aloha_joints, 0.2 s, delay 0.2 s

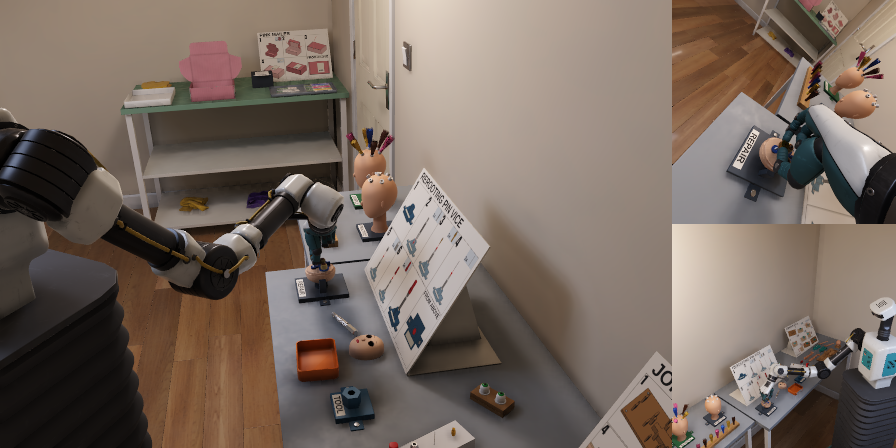R joints 37 8 66 31 -71 -40, 621 -229 82, 4 3 -100, 81 58 5, 3, tips 18 34 106, 18 58 107, 7 45 63, -10 41 57, -22 41 51. Torso joints 414. Base. Camera -492 -878 778, 80 42 -42, 45 -89 -4
[0.648, 0.140, 1.150, 0.550, -1.248, -0.700, 0.03, 0.018, 0.034, 0.106, 0.018, 0.058, 0.107, 0.007, 0.045, 0.063, -0.010, 0.041, 0.057, -0.022, 0.041, 0.051, 0.414, 0.000, 0.000, 0.000]

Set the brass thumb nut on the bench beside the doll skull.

[0.648, 0.141, 1.177, 0.546, -1.272, -0.685, 0.00, 0.018, 0.039, 0.103, 0.019, 0.053, 0.105, 0.007, 0.045, 0.063, -0.010, 0.042, 0.056, -0.021, 0.041, 0.051, 0.414, 0.000, 0.000, 0.000]
